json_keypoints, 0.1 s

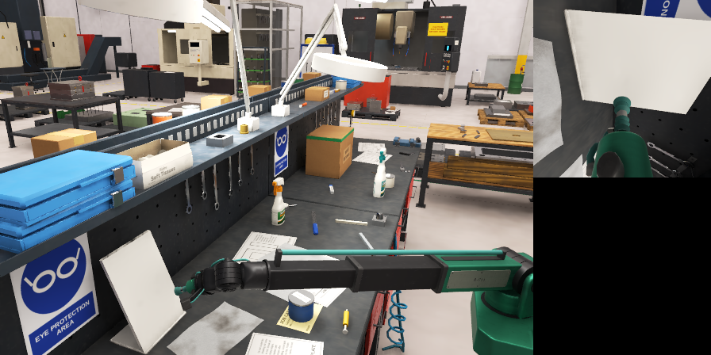R 966 610 150, 87 -2 -49, 47 31 82, 40. Camera 338 1439 837, 37 -87 -32, -92 -39 1
{"arm": {"points": [861.8, 612.9, 209.1, 952.0, 600.9, 125.2, 980.4, 619.5, 174.6]}}

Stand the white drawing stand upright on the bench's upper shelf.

{"arm": {"points": [895.4, 619.1, 187.1, 993.8, 608.4, 112.9, 1016.7, 628.4, 164.6]}}
